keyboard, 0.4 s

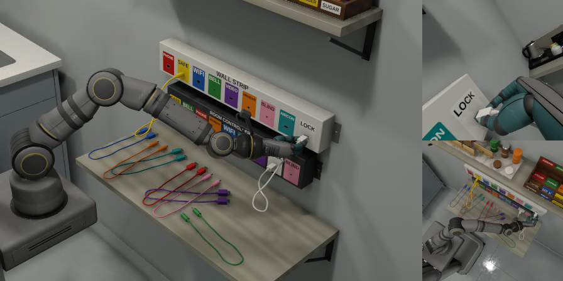R 259 861 1312, 71 14 69, 69 0 -72, 3, tips 12 29 104, 13 50 106, 5 38 53. Base. Camera 1139, 2 55 83, 100 -3 0

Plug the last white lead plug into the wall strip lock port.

> d2 w5 x3
